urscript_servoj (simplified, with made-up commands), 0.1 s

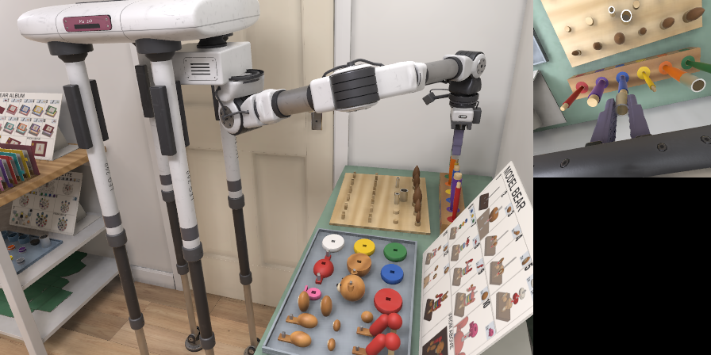R joints 28 106 -93 84 -73 88 -124, 797 144 201, 0 1 -100, 2 100 1, 17. Torso joints 643. Base. Camera 685 -1002 615, -33 85 -41, 94 33 -6
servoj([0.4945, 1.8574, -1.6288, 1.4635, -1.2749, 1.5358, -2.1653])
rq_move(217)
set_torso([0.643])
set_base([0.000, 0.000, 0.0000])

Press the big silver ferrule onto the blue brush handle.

servoj([0.4820, 1.8480, -1.6368, 1.4362, -1.2827, 1.5362, -2.1841])
rq_move(255)
set_base([0.000, 0.000, -0.0001])
